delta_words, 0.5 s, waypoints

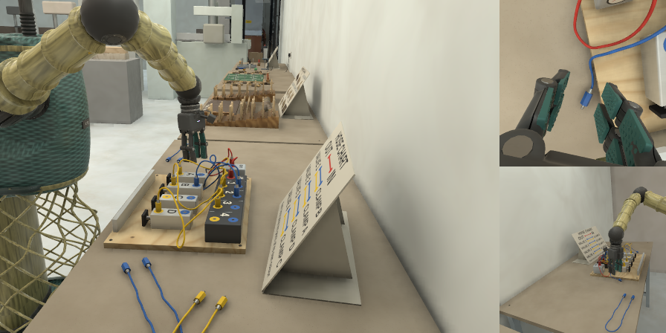R -173 422 1312, 9 99 -5, -53 0 -85, 45. Base. Camera 501, 1 33 94, 100 -3 0

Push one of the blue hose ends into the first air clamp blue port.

R left 22 down 33 away 2 tipnear 14 cw 8 tipright 20 close 20 B500500500
